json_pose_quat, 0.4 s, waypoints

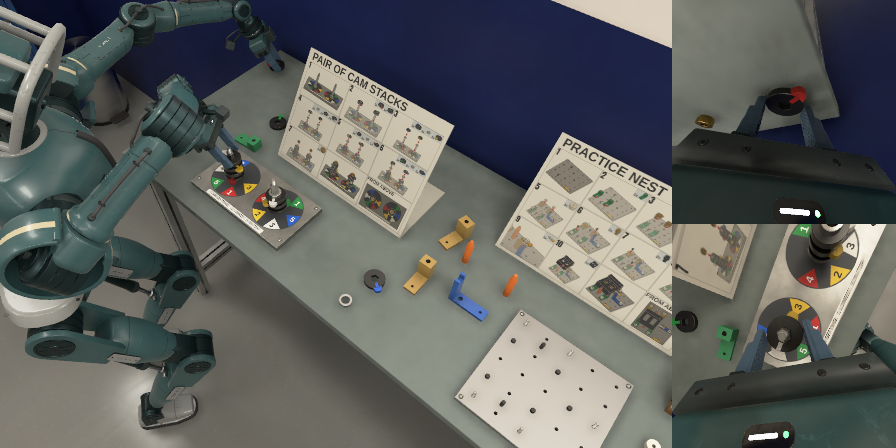R 394 109 100, 39 -19 -90, -44 -90 0, 50. L 620 540 18, 42 -10 -90, 24 97 0, 49. Base. Camera 356 -829 1038, 19 56 -81, 95 -32 0
{"right": {"position": [0.394, 0.109, 0.100], "rotation": [0.051, 0.949, -0.222, 0.220], "gripper": 0.050}, "left": {"position": [0.620, 0.540, 0.018], "rotation": [0.223, 0.118, 0.967, -0.027], "gripper": 0.049}, "base": [0.000, 0.000, 0.000]}

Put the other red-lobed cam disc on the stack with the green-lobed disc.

{"right": {"position": [0.394, 0.109, 0.102], "gripper": 0.060}, "left": {"position": [0.620, 0.540, 0.020], "gripper": 0.039}}
